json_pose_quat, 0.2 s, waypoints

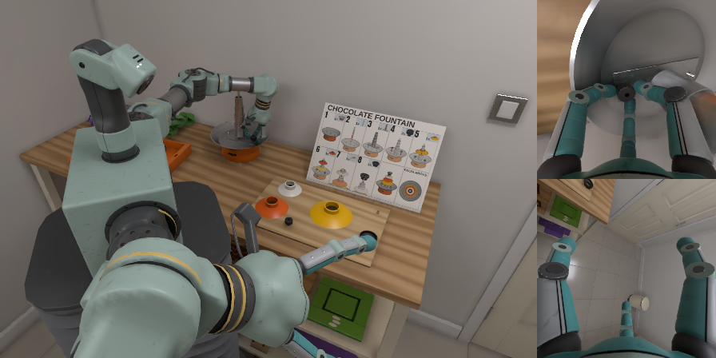R 258 -404 447, 80 19 -57, 46 -81 36, 142, tips 0 -82 147, 71 41 147, -71 41 147. L 462 598 92, -19 17 -97, -93 29 23, 24, tips 0 20 146, 14 -18 146, -17 -3 145. Camera 103 -636 820, 26 76 -59, 95 -32 0
{"right": {"position": [0.258, -0.404, 0.447], "rotation": [0.051, 0.833, 0.303, 0.460], "gripper": 0.142, "thumb": [0.000, -0.082, 0.147], "index": [0.071, 0.041, 0.147], "middle": [-0.071, 0.041, 0.147]}, "left": {"position": [0.462, 0.598, 0.092], "rotation": [0.025, 0.584, -0.802, -0.127], "gripper": 0.024, "thumb": [0.000, 0.020, 0.146], "index": [0.014, -0.018, 0.146], "middle": [-0.017, -0.003, 0.145]}}

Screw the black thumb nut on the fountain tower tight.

{"left": {"rotation": [0.026, 0.582, -0.802, -0.127], "gripper": 0.031, "thumb": [0.000, 0.025, 0.146], "index": [0.019, -0.019, 0.146], "middle": [-0.021, -0.008, 0.146]}}
